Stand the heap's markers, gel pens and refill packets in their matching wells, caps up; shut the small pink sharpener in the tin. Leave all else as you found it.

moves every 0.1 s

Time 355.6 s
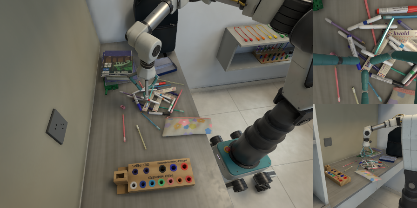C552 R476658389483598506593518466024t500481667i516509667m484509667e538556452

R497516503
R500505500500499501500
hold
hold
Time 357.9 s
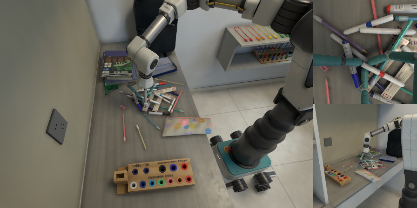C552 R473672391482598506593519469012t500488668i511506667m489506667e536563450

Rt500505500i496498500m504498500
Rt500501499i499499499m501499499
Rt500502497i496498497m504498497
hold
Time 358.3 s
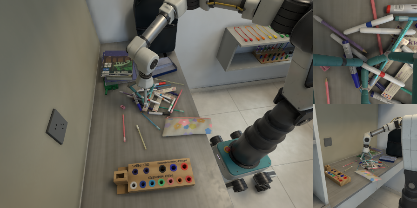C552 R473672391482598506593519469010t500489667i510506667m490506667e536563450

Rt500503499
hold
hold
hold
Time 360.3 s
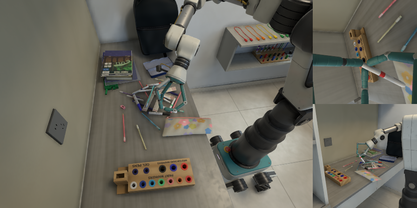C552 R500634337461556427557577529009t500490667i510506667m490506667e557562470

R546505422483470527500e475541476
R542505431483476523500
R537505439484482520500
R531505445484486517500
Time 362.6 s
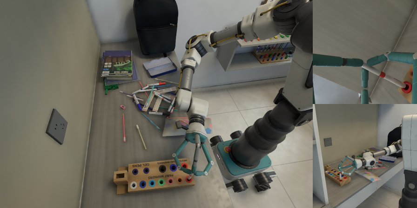C552 R522637278479501402500600501009t500490667i510506667m490506667e549619436

R502503497i495499499m505498499
R501504498
R501505499
R501506499
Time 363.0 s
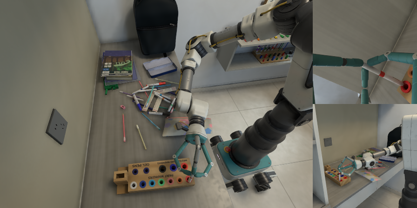C552 R522638278479501402500600501009t500490667i510506668m490506668e549619435

R501506499
R501508499
R501498499
hold
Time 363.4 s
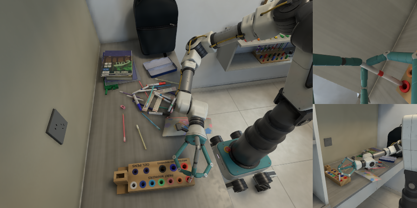C552 R523639278479500402500600500009t500488668i510505668m490504668e549620435

R501497500
hold
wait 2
R501499499
R501498499
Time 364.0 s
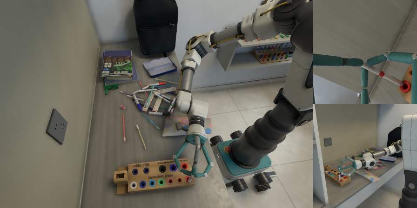C552 R522639278479501402500600501009t500489667i510506668m490505668e549619435

R501496499
R501495499
R501495499
R501496499m505499497
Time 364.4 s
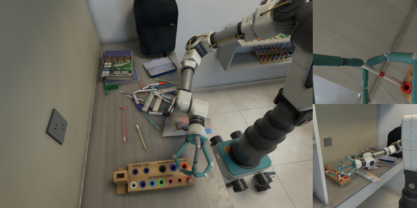C552 R522638278479501402500600501009t500490667i510506668m490505668e549619435

hold
hold
hold
R502499500501500500500
R502499501502500500500
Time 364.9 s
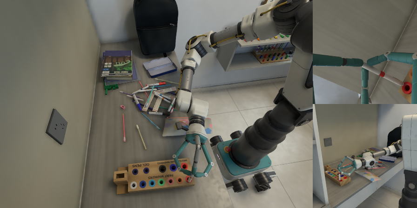C552 R522637278479501402500600501009t500490667i510506668m490506668e549619435

R502500502504500500500
R502500502504500501500
R502500501504500501500
R502499501504500501500i496498497
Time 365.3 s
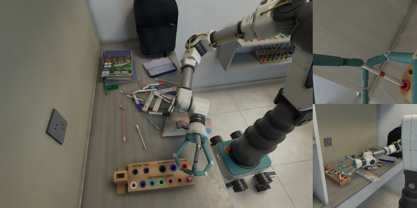C552 R523638279479505402500600505009t500490667i510506668m490506668e549618436

R501499500
hold
hold
hold
hold
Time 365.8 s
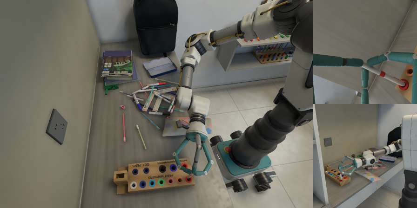C552 R523638279479507403499600507009t500490667i510506667m490506667e548617437

R502499498
hold
R502500497
R502501497
R502503498
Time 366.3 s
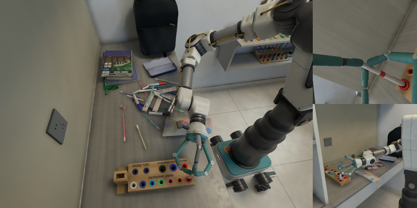C552 R523638278479507403499600507009t500490667i510506667m490506667e548618436

R501505499
R501506499
R501506499
R501506499
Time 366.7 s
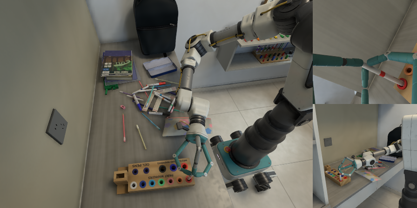C552 R523640278479507403499600507009t500490667i510506667m490506667e549618436

R502506499
R502506500
R502506499
R501506500
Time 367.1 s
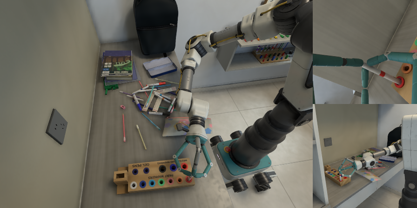C552 R523642278479507403499600507009t500490667i510506667m490506667e549619435

R501506499
R501506500
R501506499
R501506499
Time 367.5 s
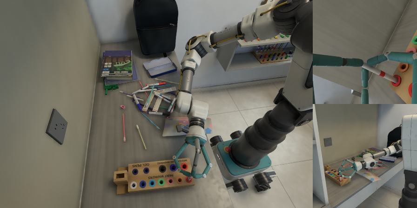C552 R523645278479507403499600507009t500490667i510506667m490506667e549619435

R501505499t500501500i498499499m503499499
Rt500500501i499500500m501500500
Rt500499500i501500500m499500500
Rt500498500i501501500m498501500
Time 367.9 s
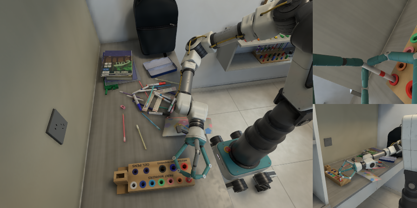C552 R523646278479507403499600507011t500489668i511506668m490506668e549620435

Rt500497499i502501499
Ri502502500m498502500
Rt500495500i503502500m497502500
hold
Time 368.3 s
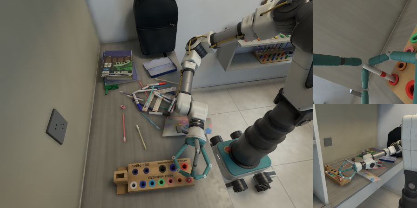C552 R523646278479507403499600507018t500485667i513508667m487508668e549620435

hold
hold
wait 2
R502498503
R503497507
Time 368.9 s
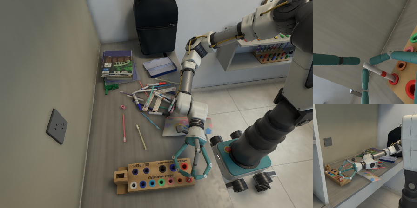C552 R523646278479507403499600507021t500483668i515509668m485509668e549620435

R504496514
R505494521
R505493528502501501500
R501492534506502504500
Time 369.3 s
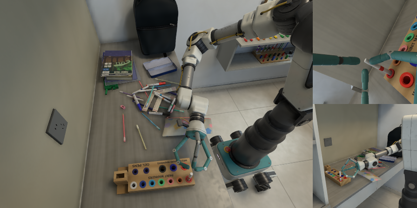C552 R524645286478508403499600509021t500483668i515509668m485509668e551617441

R493491541513504508500
R484491547521505513500t500498500i502501500m497501499
R474491553529507517500
R466491557536507520500i502501500e499451533
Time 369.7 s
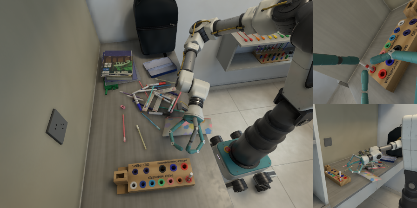C552 R518643302469527409486594533026t500481668i516510668m483510667e555608453

R461492560541506520500e490442526
R456492563544504519500e484438518
R453493566547500515500e483440511
R451493569548497510500
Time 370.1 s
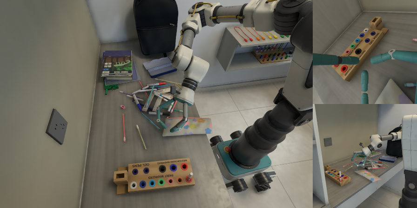C552 R502644325457560433472562573027t500481668i517510668m483510667e551590460

R448494571549492502500
R447497571549489495500
R446506570547486488500
R448516567544484482500
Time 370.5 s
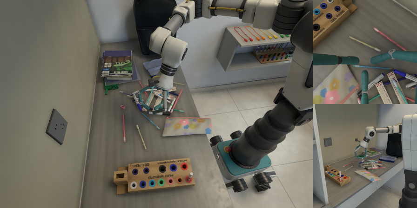C552 R487646348465587464465523591027t500481668i517510668m483510667e544577457

R452526561539484479500
R459533552532485479500
R469538539524489483500
R479539527516492488500
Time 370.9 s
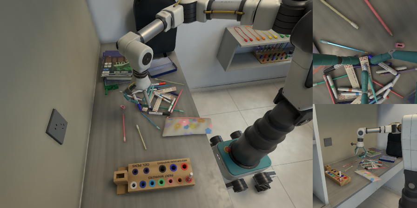C552 R475657369492600497452499588027t500481668i517510668m483510667e533576443

R489532515510496493500
R496523507
hold
R501504500
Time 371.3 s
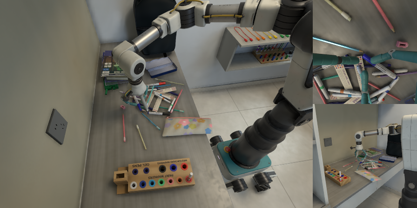C552 R472666374499600505449495586027t500481668i517510668m483510667e530579437

hold
hold
R500499499500502500500
R499499499501505498500
R498501500502510496500
